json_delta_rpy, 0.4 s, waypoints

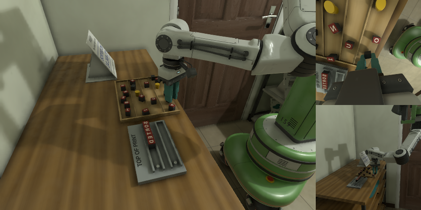R 712 89 40, 0 0 -100, -82 -57 0, 19. Base. Camera 863 634 412, -15 -79 -59, -98 18 0

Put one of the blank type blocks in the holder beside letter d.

{"arm": {"position": {"x": 0.5, "y": 1.6, "z": 34.3}, "grip": 0.00}}
